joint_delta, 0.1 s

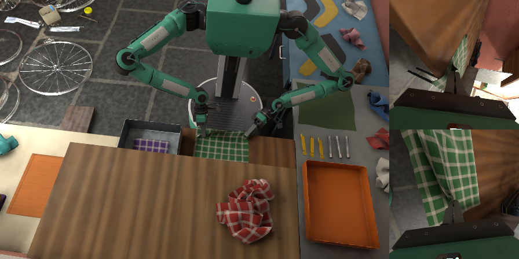R joints 93 37 -125 125 -149 59 20, 528 -116 31, 55 17 -81, 83 -1 56, 3. L joints 24 53 -64 126 -6 -31 147, 500 106 26, 71 -59 -38, 31 -23 92, 2. Torso joints 574. Base. Camera 1162 -67 1277, -46 -7 -88, -13 99 -1

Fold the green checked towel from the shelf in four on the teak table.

R493502499507489508506502 L479498508503474502502498 B500500500
